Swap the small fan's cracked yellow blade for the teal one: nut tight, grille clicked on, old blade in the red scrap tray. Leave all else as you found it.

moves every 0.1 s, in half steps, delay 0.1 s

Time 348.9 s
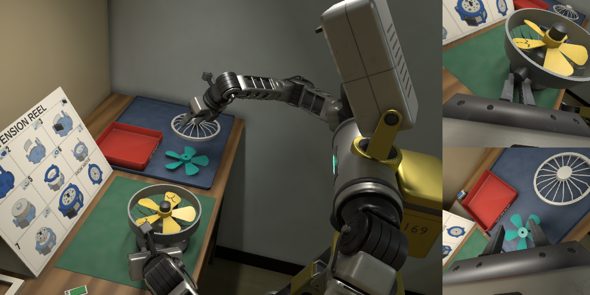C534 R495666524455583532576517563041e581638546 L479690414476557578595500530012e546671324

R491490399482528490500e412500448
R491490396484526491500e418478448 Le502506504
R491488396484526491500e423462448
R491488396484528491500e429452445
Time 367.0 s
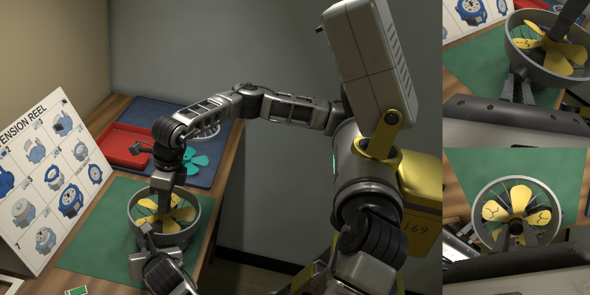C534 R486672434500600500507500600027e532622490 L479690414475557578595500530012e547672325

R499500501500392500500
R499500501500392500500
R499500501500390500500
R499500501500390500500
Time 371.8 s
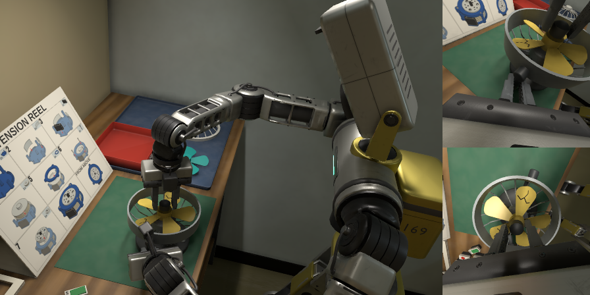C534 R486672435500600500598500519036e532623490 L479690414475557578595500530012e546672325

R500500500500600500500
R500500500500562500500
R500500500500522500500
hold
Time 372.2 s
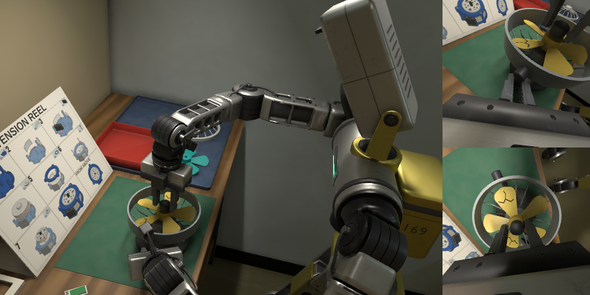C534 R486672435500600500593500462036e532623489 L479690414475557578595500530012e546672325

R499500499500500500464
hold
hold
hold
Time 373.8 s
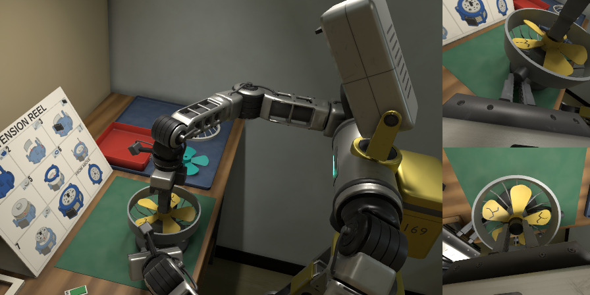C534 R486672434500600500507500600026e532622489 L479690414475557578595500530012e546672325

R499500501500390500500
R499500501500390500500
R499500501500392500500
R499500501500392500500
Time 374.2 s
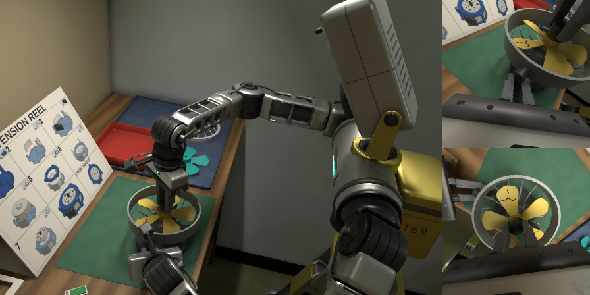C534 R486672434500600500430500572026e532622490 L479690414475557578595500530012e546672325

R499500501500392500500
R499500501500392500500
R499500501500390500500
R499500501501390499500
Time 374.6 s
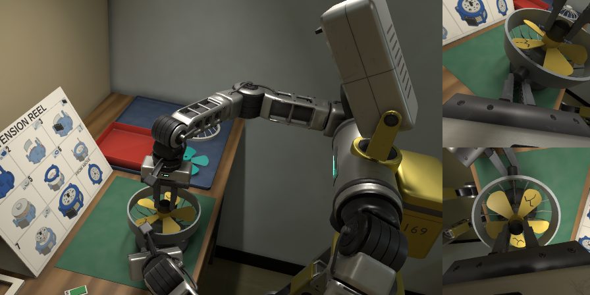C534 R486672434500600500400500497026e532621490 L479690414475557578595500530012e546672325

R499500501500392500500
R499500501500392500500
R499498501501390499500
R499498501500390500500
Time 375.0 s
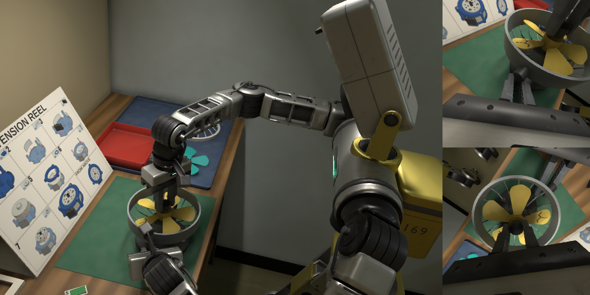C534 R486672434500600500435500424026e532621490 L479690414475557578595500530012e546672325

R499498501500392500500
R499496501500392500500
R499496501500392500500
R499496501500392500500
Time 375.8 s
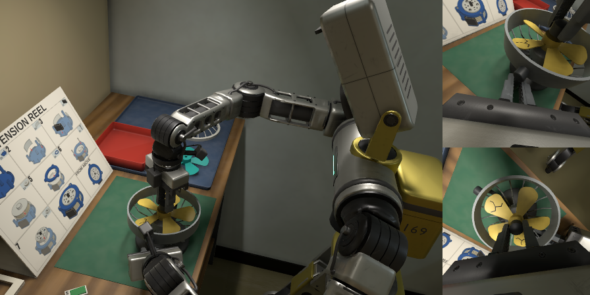C534 R486672435500600500566500425026e532621489 L479690414476557578595500530012e546672325

R499494501500500500500
hold
R499494501500508500510
R499494501500548500500
R500496500500590500500
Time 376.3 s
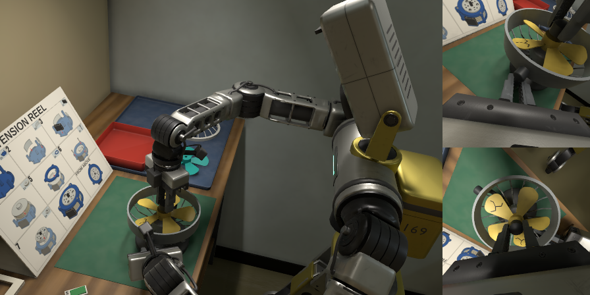C534 R486671435500600500565500424036e532621490 L479690414476557579595500530012e546672325

R501502499500606500500
R500502497500608500500
R499502499500608500500
R500502500500608500500
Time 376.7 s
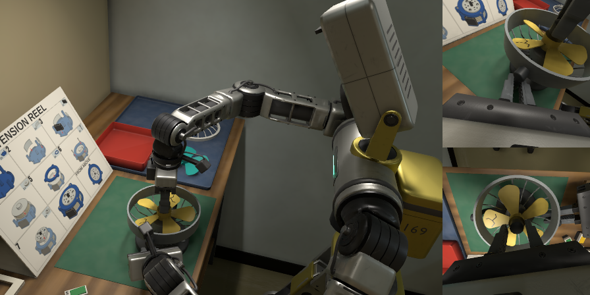C534 R486671435500600500506500400036e532621490 L479690414476557578595500530012e546672325

R500502500500608500500
R500500500500610500500
R500500500500610500500
R500500500500608500500
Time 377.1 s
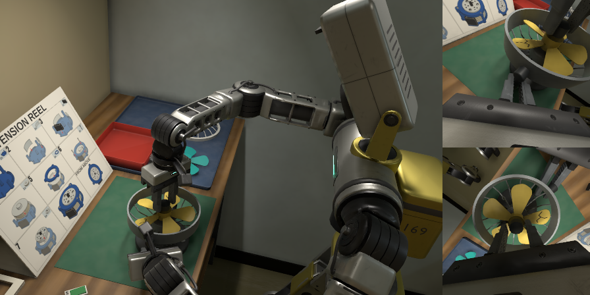C534 R486671435500600500423500436036e532620489 L479690414475557578595500530012e546672325

R500502500500608500500e499508499
R499502499500608500500
R499500499500608500500
R500500500500610500500
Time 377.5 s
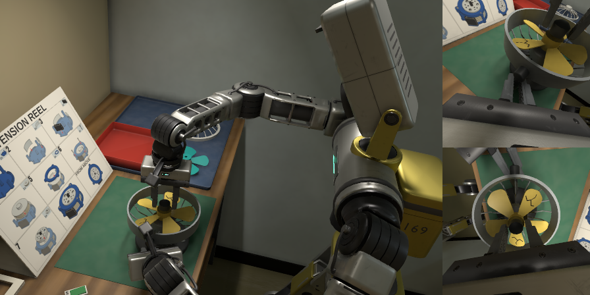C534 R486671435500600500400500504036e532621489 L479690414475557578595500530012e547672325

R500500500500610500500
R500500500500608500500
R500500500500608500500
R500502500500608500500
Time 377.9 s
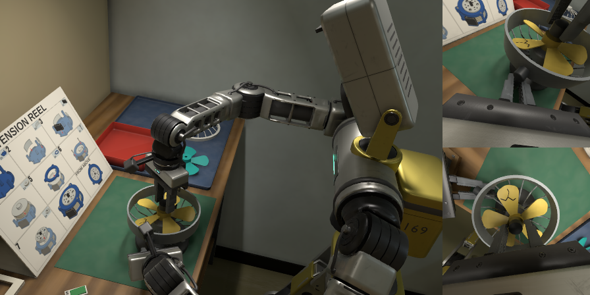C534 R486671435500600500444500583036e532622489 L479690414475557578595500530012e547672325

R499502499500610500500
R499500499500610500500
R500500500500608500500
R500502500500608500500
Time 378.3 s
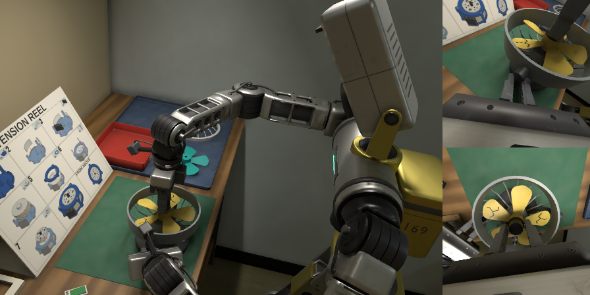C534 R486671435500600500514500599036e532622489 L479690414475557578595500530012e547672325

R500502500501608499500
R500500500501608499500
R500500500500610500500
R500500500500610500500
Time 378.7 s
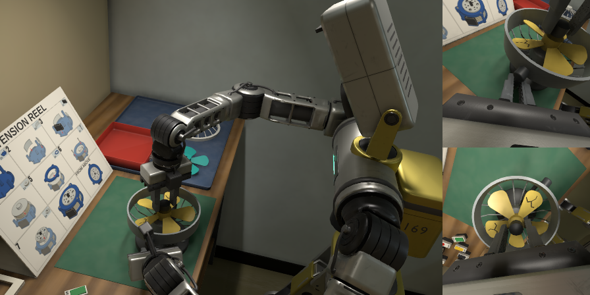C534 R486672435500600500588500548036e532622489 L479690414475557578595500530012e547672325

R499502499500608500500
R499502499500600500500
R500500500500562500500
R500500500501522499500
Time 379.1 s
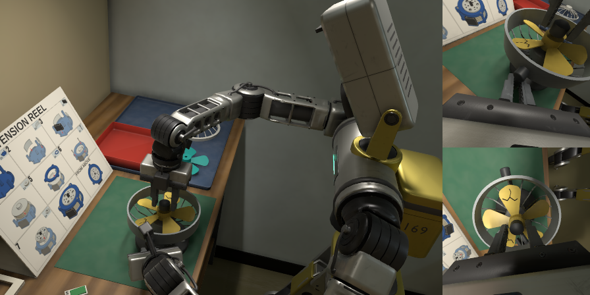C534 R486672435500600500595500470036e532622489 L479690414475557578595500530012e547672325

hold
R500500500500500500464
hold
L500504500
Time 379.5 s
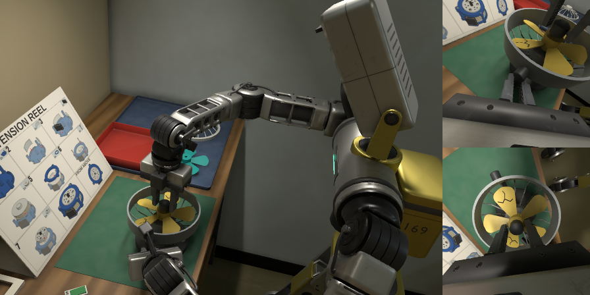C534 R486672435500600500592500461027e532622489 L479690414475557578595500530012e547672325

hold
R500500500500492500500
R500500500500454500500
R500500500500412500500
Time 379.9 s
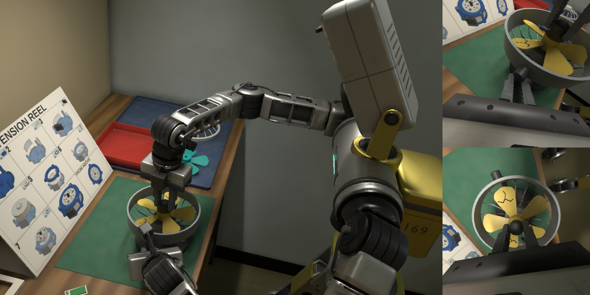C534 R486672435500600500595500467026e532622489 L479690414475557578595500530012e547672325

R500500500500394500500
R500500500500392500500
R500500500500392500500
R500500500500390500500
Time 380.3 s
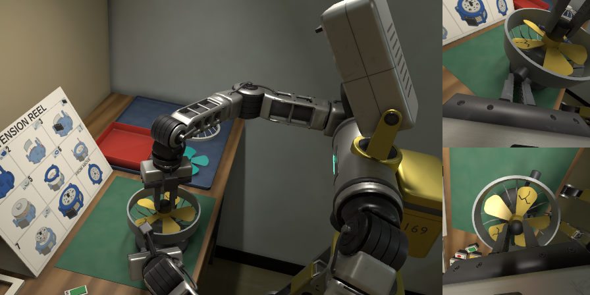C534 R486672435500600500594500535026e532622489 L479690414476557578595500530012e547672325

R500500500500390500500
R500498500500392500500
R500498500499392499500
R500498500499390499500
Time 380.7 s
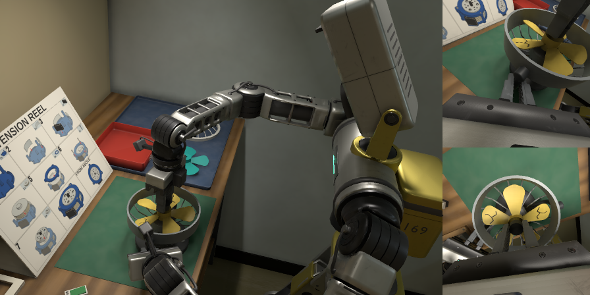C534 R486672434500600500528500596026e532621489 L479690414476557578595500530012e547672325

R500496500500390500500
R500496500500392500500
R499498501500392500500
R499498501500398500500
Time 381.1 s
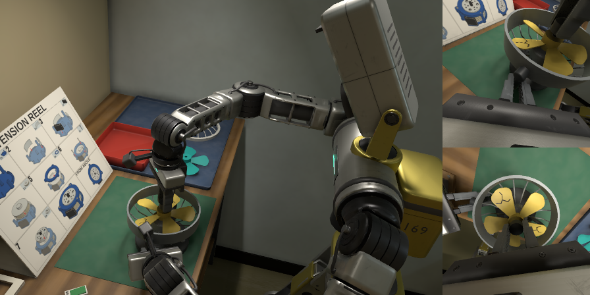C534 R486671435500600500447500585026e532621489 L479690414476557578595500530012e546672325

R500500500500438500500
R500500500500480500500
hold
hold
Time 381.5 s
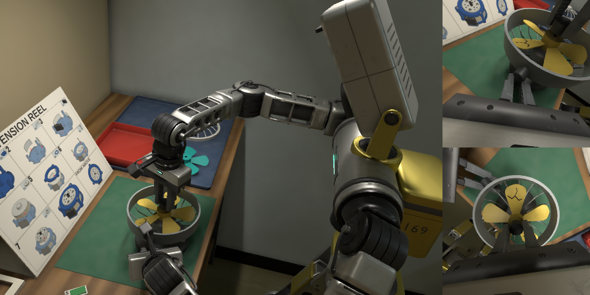C534 R486671435500600500419500559026e532621489 L479690414476557578595500530012e546672325

R500476503
R503452508500504500500
R522450533500514500500
R540464560500524500500
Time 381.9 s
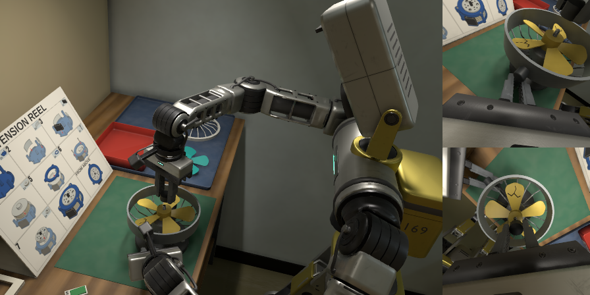C534 R487664436500600500421500561026e532618490 L479690414476557578595500530012e546672325

R550482579499532499500e525504589
R555496586500534497500
R557504589501534499500
R559508590501536499500
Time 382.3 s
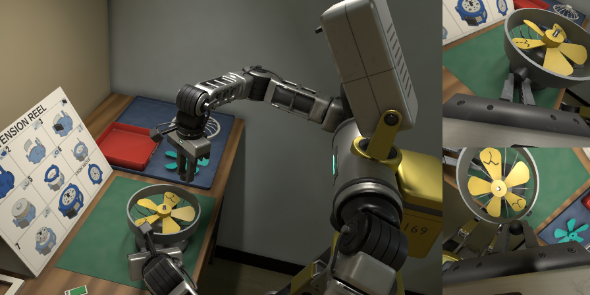C534 R498661454500600500438500578026e538617509 L479690414476557578595500530012e546672325

R556520587500536497500
R553536582500536497500
R543560566501536499500
R531582546500534500500
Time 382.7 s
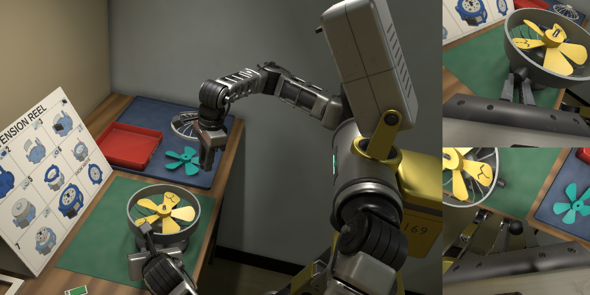C534 R511666472500600500461500592026e551621528 L479690414476557578595500530012e546672325

R519598527500534500500
R508602512500532500500
R502598504500526500500
R499586501500518500500
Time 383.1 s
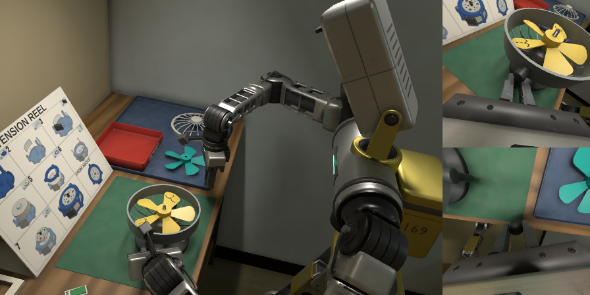C534 R514688477500600500485500599026e558631534 L479690414476557578595500530012e546672325

R500564500
R500540500
R499522499
R499512499500500500500
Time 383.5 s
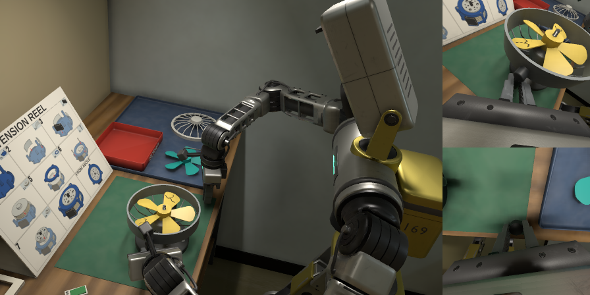C534 R515700477500600500491500600026e559637533 L479690414476557578595500530012e546672325

R500506500
hold
hold
R500502500500500500516
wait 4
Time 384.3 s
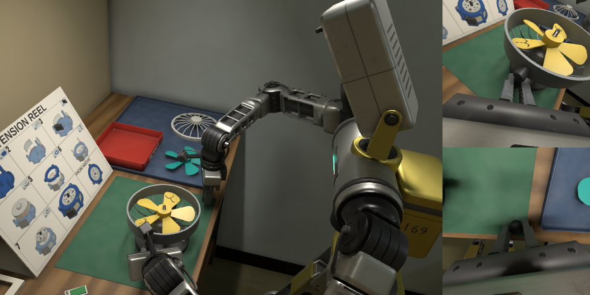C534 R514701477500600500491500600026e559638533 L479690414475557578595500530012e546672325

hold
hold
hold
R500486500500500500512
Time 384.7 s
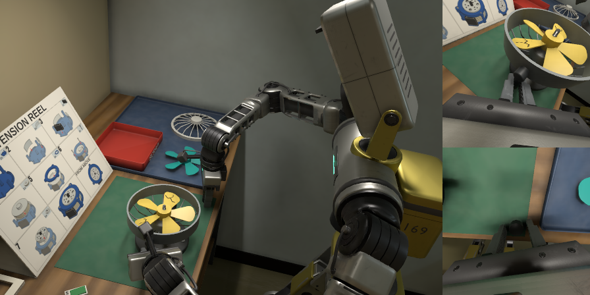C534 R515702477500600500491500600042e559638533 L479690414475557578595500530012e546672325

R500460500
R500430500499498504500
R500406500496496513500e512454519
R496394496494494524500e518448522
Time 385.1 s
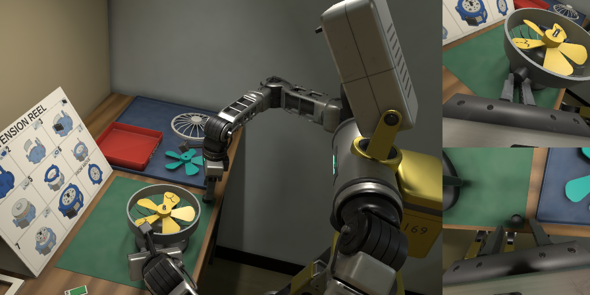C534 R515690477497600499490500599054e559635534 L479690414475557578595500530012e546672325

R492390488495492530500
R483400471493490532500
R468416452492490533500
R452442433492490533500
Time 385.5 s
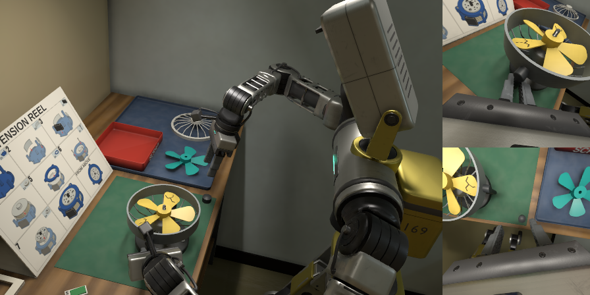C534 R512667473474596494483502599054e562625538 L479690414476557578595500530012e546672325

R443472420492490533500
R438494413492490533500
R438504410492490533500
R440506411492490533500
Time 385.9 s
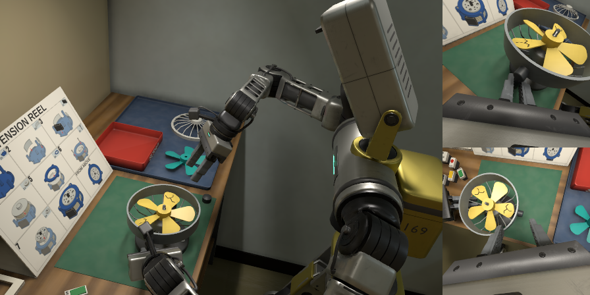C534 R499662455451586486475502597054e553624530 L479690414475557578595500530012e546672325

R440506411492490533500e460520448
R447508421492490530500e469520456
R460506440493492526500e480522466
R475504465495496517500e489518479
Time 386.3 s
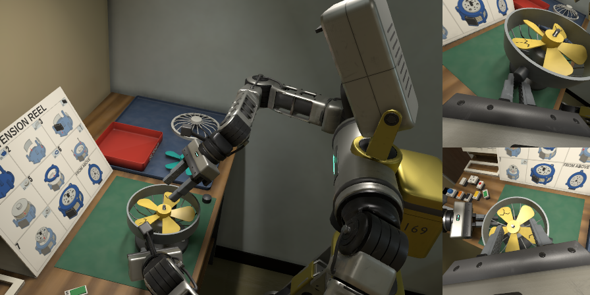C534 R487662437434572477467500595054e544628519 L479690414476557578595500530012e546672325

R489504485498498509500e495506490
Re500502500
hold
hold
R499524501500500500497
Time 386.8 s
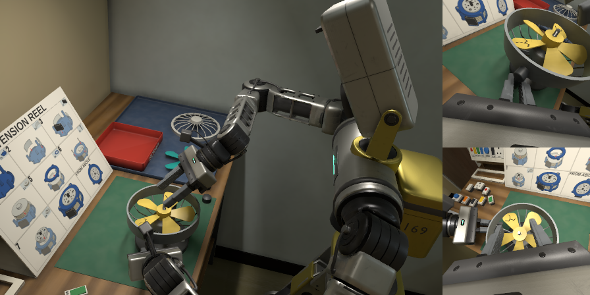C534 R484663434430567475466500594054e543630516 L479690414476557578595500530012e546672325

R497546503
R497548503
R499538501
R499524501
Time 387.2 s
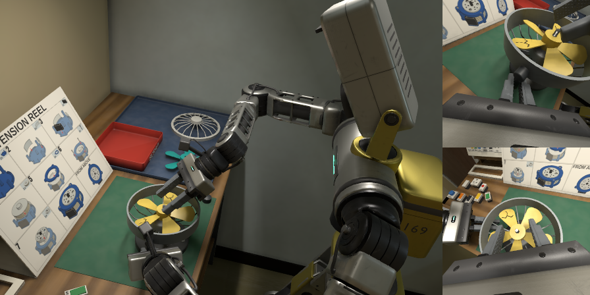C534 R484670434430567475466500594051e543635517 L479690414475557578595500530012e546672325

R500514500
R500506500
hold
hold
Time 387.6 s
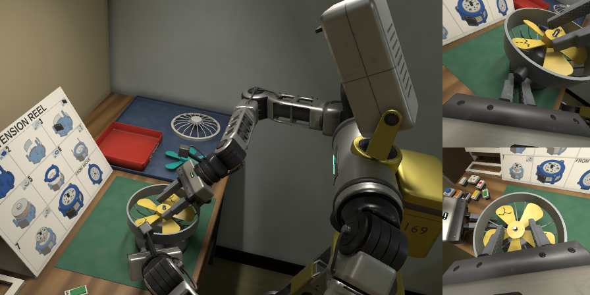C534 R484674434430567475466500594051e544637517 L479690414475557578595500530012e546672325

R500500500500500500460
R500500500500500500460
R500500500500500500460
R499500501500500500490
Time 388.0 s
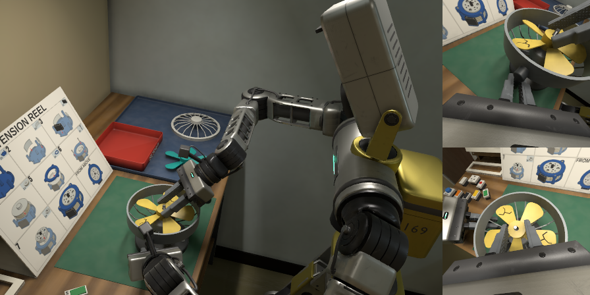C534 R484674434430567475466500594033e544637516 L479690414475557578595500530012e547672325

R499500501500500500490
R499500501500500500490
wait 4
R499478501
R499454501
R499438501
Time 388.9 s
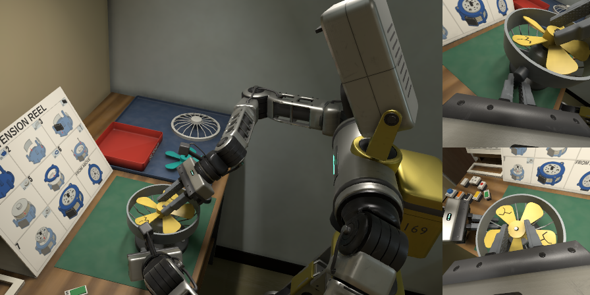C534 R484672434430567475466500594033e544636517 L479690414475557578595500530012e546672325

R497432506500502500500e494456500
R490434526501506499500
R482446551501508499500
R473470575500510500500
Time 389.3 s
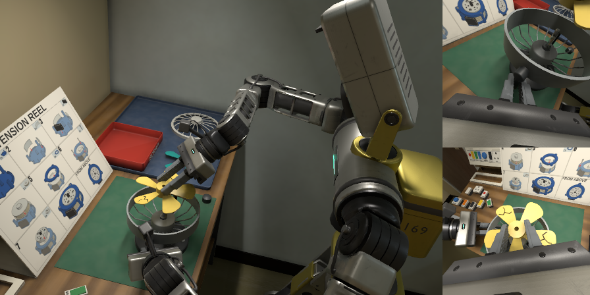C534 R483657438430568477469500595033e543628518 L479690414475557578595500530012e547672325

R467492594499510501500
R465506600499510501500
R465510600500512500500e541500544
R465510600500512500500
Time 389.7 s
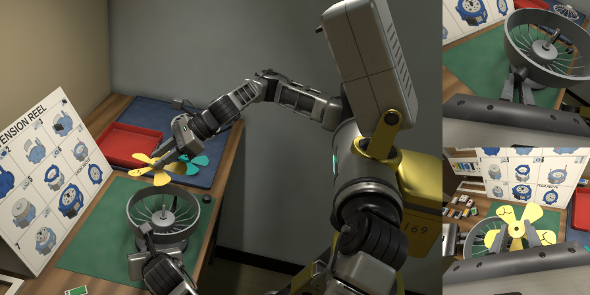C534 R476655459428567482476500597033e551627528 L479690414475557578595500530012e547672325

R465510600501512501500
R465512600500512500500
R465510600500512500500
R465508600500512500500
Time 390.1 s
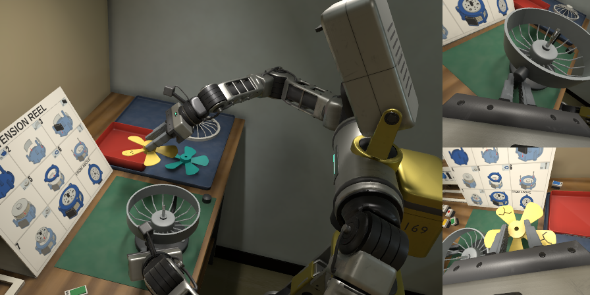C534 R468657481427567489486500599033e560627536 L479690414475557578595500530012e547672325

R465510600500510500500
R465510600500510500500e518496513
R466512598501512501500
R463514596501512501500
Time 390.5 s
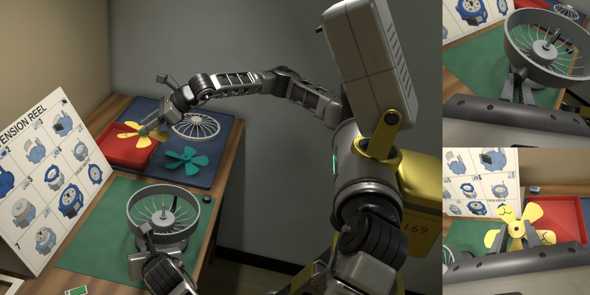C534 R461660504426567495494500600033e565628539 L479690414475557578595500530012e546672325

R460520596500512500500
R457530590500512500500
R452542581500512500500
R448558561500512500500
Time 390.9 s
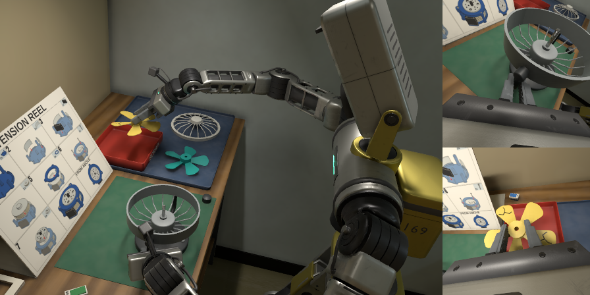C534 R452665525426567502503500600033e564629539 L479690414475557578595500530012e546672325

R448568540500512500500
R457564521503510500500
R469548507501506501500
R484526499500504500500
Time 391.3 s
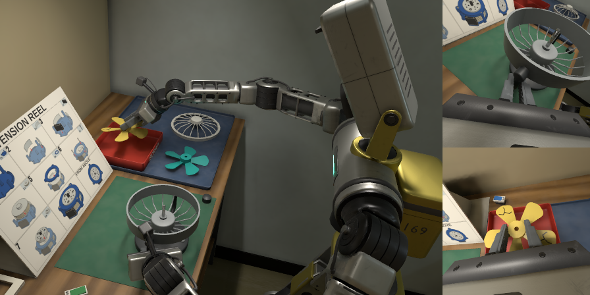C534 R442679533427568508510500599033e555635530 L479690414475557578595500530012e546672325

R494508497500502500500
hold
hold
R501500499
hold
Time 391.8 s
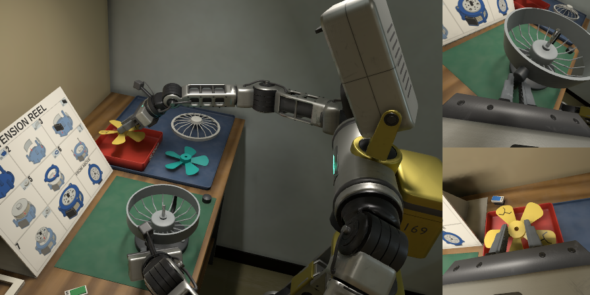C534 R441681533427567509512500599033e553636528 L479690414475557578595500530012e546672325

R506510500
R518524498
R521538497
R511552499
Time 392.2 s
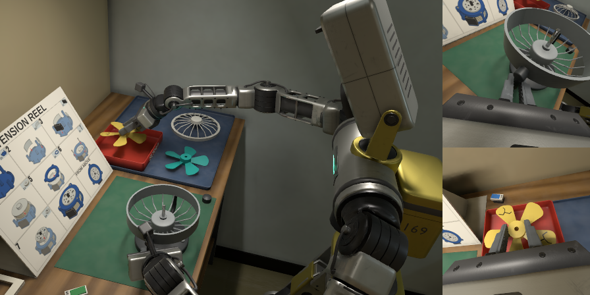C534 R443683533426567509512500599033e554638529 L479690414475557578595500530012e546672325

R503550500
R501538499
R500522500
R500514500
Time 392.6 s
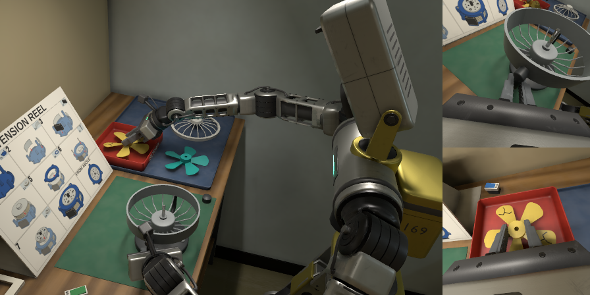C534 R444693533426567509512500599033e555642529 L479690414475557578595500530012e546672325

R499506499
hold
hold
R500500500500500500514
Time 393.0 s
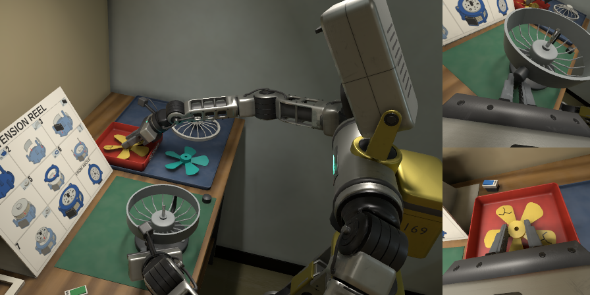C534 R444695533426567509512500599033e555643528 L479690414475557578595500530012e546672325

hold
hold
hold
R500498500
R500478500
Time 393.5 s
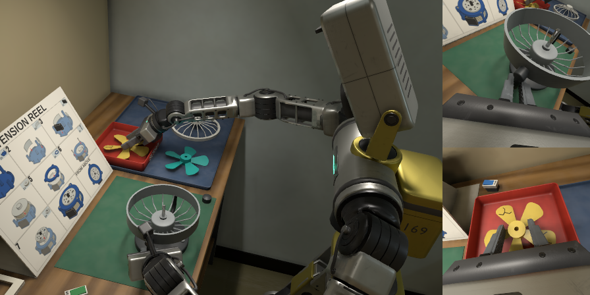C534 R444695533426567509512500599047e555643528 L479690414475557578595500530012e546672325

R503456500500500500510
R515436498500498500500e522464530
R535430494500496500500
R560450489499494499500
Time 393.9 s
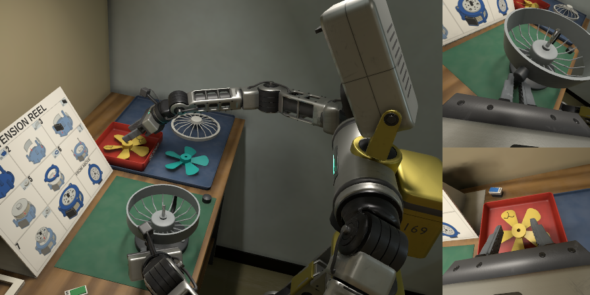C534 R447684532426567508511500599057e557638532 L479690414475557578595500530012e546672325

R581480484499490499500
R591500482500490500500
R594510482500490500500
R594512482500490500500
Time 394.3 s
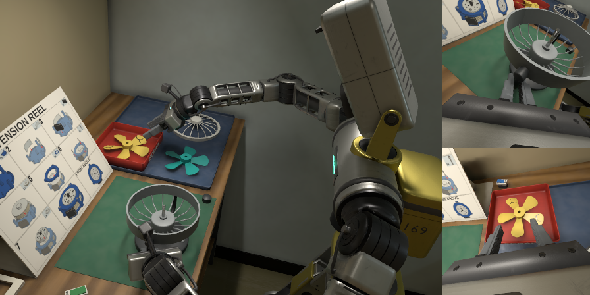C534 R465680528426567503504500600057e572635543 L479690414475557578595500530012e546672325

R594512482500490500500
R592512481500490500500
R587512481499490499500
R569512486499492499500
